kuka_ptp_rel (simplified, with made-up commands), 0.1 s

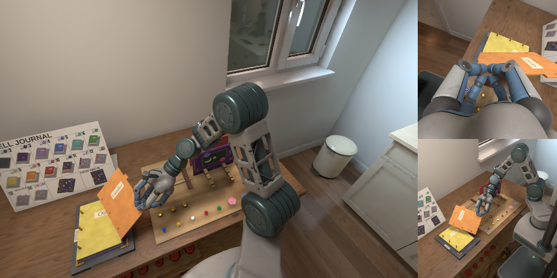R joints 35 -53 26 128 -53 13 56, 406 247 169, -19 75 -63, 89 -13 -43, 5, tips 0 -12 156, 11 0 156, 0 12 157, -12 0 156. Torso joints 577. Base. Camera 18 136 794, 69 -24 -69, -33 -94 0

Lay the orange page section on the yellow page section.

PTP_REL {A1 -0.43, A2 -0.84, A3 2.22, A4 2.71, A5 -1.68, A6 -6.86, A7 0.29}
GRIP(0.0)
